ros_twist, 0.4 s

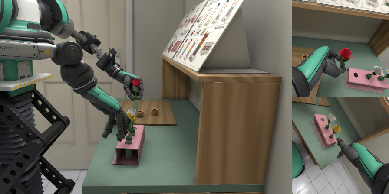R 366 -251 902, -13 -8 -99, 84 53 -15, 0, tips 64 96 80, 21 63 125, -2 93 117, -13 90 122, -32 88 110. L 434 90 916, 24 -63 -74, -93 -37 1, 8, tips 15 -28 124, 16 -57 125, 6 -45 63, -10 -43 56, -22 -41 51. Base. Camera 504 -777 1136, -4 97 -24, 100 4 1

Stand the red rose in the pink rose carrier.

right_twist: {linear: {x: 0.000, y: 0.000, z: 0.000}, angular: {x: 0.00, y: 0.00, z: 0.00}}
right_gripper: {position: 0.000}
right_thumb: {thumb_x: 0.000, thumb_y: 0.000, thumb_z: 0.000}
right_index: {index_x: 0.000, index_y: 0.000, index_z: 0.000}
right_middle: {middle_x: 0.000, middle_y: 0.000, middle_z: 0.000}
right_ring: {ring_x: 0.000, ring_y: 0.000, ring_z: 0.000}
right_little: {little_x: 0.000, little_y: 0.000, little_z: 0.000}
left_twist: {linear: {x: -0.001, y: -0.170, z: -0.021}, angular: {x: 0.01, y: -0.01, z: -0.06}}
left_gripper: {position: 0.000}
left_thumb: {thumb_x: 0.000, thumb_y: 0.000, thumb_z: 0.000}
left_index: {index_x: 0.000, index_y: 0.000, index_z: 0.000}
left_middle: {middle_x: 0.000, middle_y: 0.000, middle_z: 0.000}
left_ring: {ring_x: 0.000, ring_y: 0.000, ring_z: 0.000}
left_little: {little_x: 0.000, little_y: 0.000, little_z: 0.000}
cmd_vel: {linear: {x: 0.000, y: 0.000}, angular: {z: 0.000}}
